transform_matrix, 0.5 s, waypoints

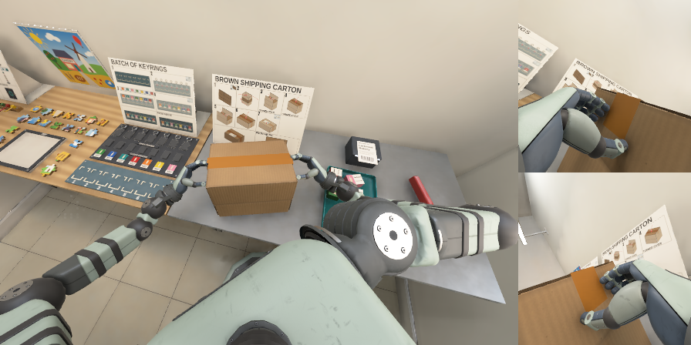R 322 -311 166, 45 89 0, 86 -43 27, 50, tips 12 7 105, 17 70 106, 3 70 105, -10 70 102. L 459 -54 164, -44 -90 0, -87 42 -27, 49, tips 11 -8 104, 18 -70 105, 3 -70 105, -10 -71 102. Base. Head -32 58. Camera 112 -39 663, 44 -28 -85, -54 -84 0
right matrix: -0.245 0.858 0.451 0.322 0.122 -0.434 0.893 -0.311 0.962 0.274 0.002 0.166; gripper: 0.050; thumb: 0.012 0.007 0.105; index: 0.017 0.070 0.106; middle: 0.003 0.070 0.105; ring: -0.010 0.070 0.102
left matrix: -0.242 -0.865 -0.439 0.459 0.117 0.423 -0.899 -0.054 0.963 -0.269 -0.001 0.164; gripper: 0.049; thumb: 0.011 -0.008 0.104; index: 0.018 -0.070 0.105; middle: 0.003 -0.070 0.105; ring: -0.010 -0.071 0.102
base: 0.000 0.000 0.000
head: -0.566 1.020

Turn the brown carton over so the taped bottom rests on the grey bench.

right matrix: 0.335 0.834 0.439 0.321 -0.162 -0.408 0.899 -0.301 0.928 -0.373 -0.002 0.186; gripper: 0.029; thumb: 0.013 0.022 0.104; index: 0.017 0.062 0.105; middle: 0.003 0.066 0.104; ring: -0.010 0.071 0.102
left matrix: 0.341 -0.842 -0.419 0.445 -0.159 0.387 -0.908 -0.052 0.927 0.376 -0.002 0.183; gripper: 0.048; thumb: 0.013 -0.009 0.105; middle: 0.003 -0.069 0.105
